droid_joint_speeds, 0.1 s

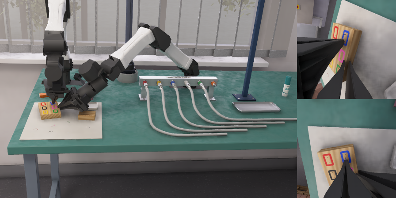R joints 5 20 101 62 94 -12, 359 -295 34, -4 -7 -100, -29 95 -6, 0. L joints 52 55 68 7 72 77, 386 -260 24, 22 -77 -60, -18 57 -80, 8. Camera 1618 -42 597, -91 9 -40, 7 100 6

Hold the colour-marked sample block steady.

[0.00, 0.02, 0.00, 0.00, 0.00, 0.00, 1.00, 0.00, 0.00, 0.00, 0.00, 0.00, 0.00, 0.89]
